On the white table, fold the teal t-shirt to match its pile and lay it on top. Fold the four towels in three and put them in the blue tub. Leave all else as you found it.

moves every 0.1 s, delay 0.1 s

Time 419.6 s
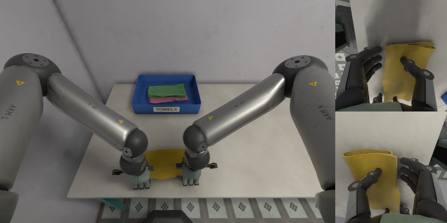C548 R526659307499599514506514401042t500469645i523529647m500529647r477529647e581548324 L478660304499599515494485599042t500530645i523471647m500471647r477471647e425548324 E500548

R499503501501499500500i500499500m500498500r500499500 L500504500i500502500m500501500
R500500501502500500500t500501500m500499500 L500500501501500500500t500499500i500501500r500501500
R500500501502500500500t500503500i500497500m500497500r500497500 L500500501502500500500t500497500i500503500m500503500r500503500
R500500501502500500500t500505500i500495500m500495500r500495500 L500500501502500500500i500502500m500502500
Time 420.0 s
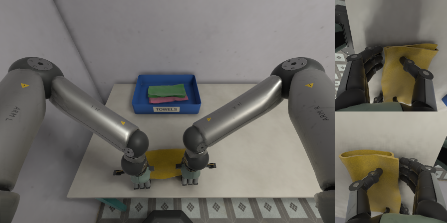C548 R525661308499599516506516401038t500471645i523527646m500527647r477527647e580549324 L477661305499599516494484599038t500529645i523473647m500473646r477473647e426548324 E500548

R500500501502500500500 L500500501502500500500t500492498i500505499m500504499r500505499
Rt500505500i500495500m500495500r500495500 L500500501502500500500t500487496i500507498m500506498r500507498
R500499501502500500500t500501500i500499500m500499500r500499500 L500500501502500500500t500487496i500507498m500507498r500507498
R500499501t500506498i500497499m500497499r500497499 L500499501502500500500i500506499m500506499r500506499
